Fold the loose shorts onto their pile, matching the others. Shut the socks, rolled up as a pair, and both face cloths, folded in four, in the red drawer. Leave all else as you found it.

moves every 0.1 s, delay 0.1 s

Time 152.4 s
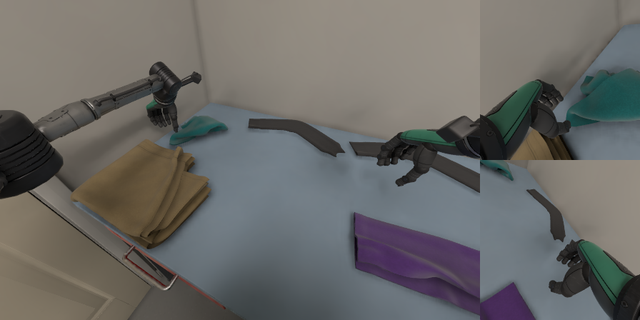C542 R585578325491600502494498600046t515517625i521577626m504578625r487577621l472580609e627538223 L433586396498600502570503429046t515483624i521423626m504423625r488423622l472421609e418537297 E508530

hold
hold
L500511502
L500522504
L500530503
L500527502
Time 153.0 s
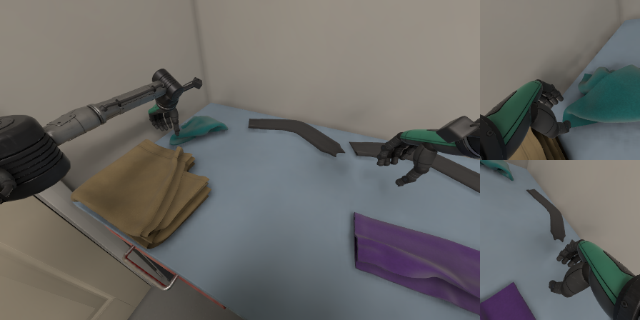C542 R585578325491600502494498600046t515517625i521577626m504578625r487577621l472580609e627538223 L433593397498600502570503429046t515483624i521423626m504423625r488423622l472421609e420540298 E508530

L500518500
hold
hold
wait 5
L499499500
hold
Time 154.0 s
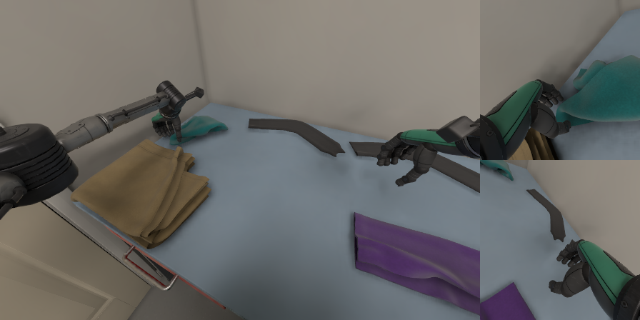C542 R585578325491600502494498600046t515517625i521577626m504578625r487577621l472580609e627538223 L433597397498600502570503429046t515483624i521423626m504423625r488423622l472421609e421542298 E508530

hold
L500500500
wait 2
L500501500
L500503500
L500503500
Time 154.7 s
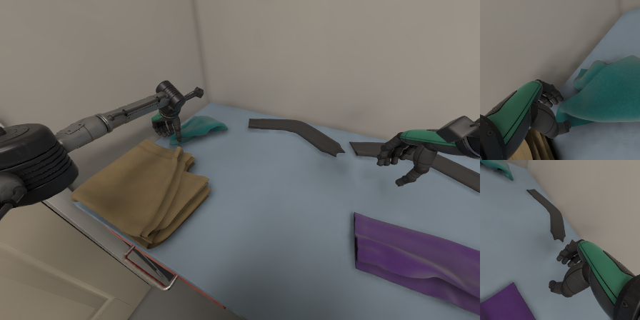C542 R585578325491600502494498600046t515517625i521577626m504578625r487577621l472580609e627538223 L432598397498600502570503429046t515483624i521423626m504423625r488423622l472421609e421543298 E508530

L500503500
L500503500
L500503500
L500503499
L500503499
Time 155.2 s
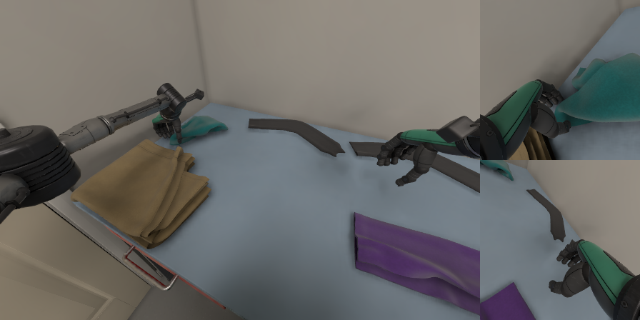C542 R585578325491600502494498600046t515517625i521577626m504578625r487577621l472580609e627538223 L432599397498600502570503429046t515483624i521423626m504423625r488423622l472421609e421543298 E508530

hold
L500503500
Lt500501501
hold
L499503500
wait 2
Lt501501500
Lt501497500i500504500m500503500r500503500l500503500
Lt501495500i500506500m500505500r500506500l500506500
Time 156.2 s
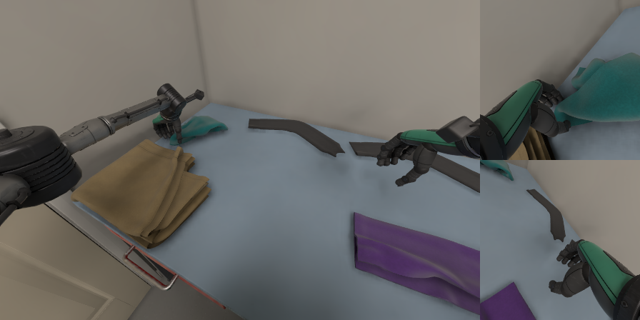C542 R585578325491600502494498600046t515517625i521577626m504578625r487577621l472580609e627538223 L432599398498600502570503429045t514483625i521423626m504423625r488423622l472421609e421543298 E508530

Li500506500m500505500
Lt501495500i500506500m500505500r500506500l500505500
Lt501495500i500506500m500505500r500506500l500505500
Lt501495500i500506500m500505500r500506500l500505500
Lt500495500i500506500m500505500r500506500l500505500
